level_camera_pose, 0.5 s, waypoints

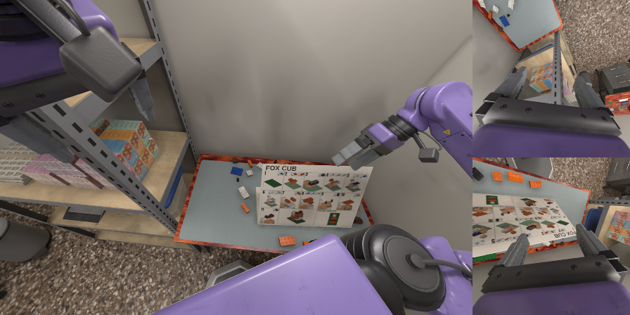R 327 371 280, -49 87 -10, -84 -50 -21, 94. L -168 135 159, -22 96 20, -69 -1 -73, 94. Base. Camera 756, 0 78 63, 100 0 0
R582593320451587490416450479094 L458534290478596520431499427094 B500500500

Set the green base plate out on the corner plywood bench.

R565610343444580478450446432094
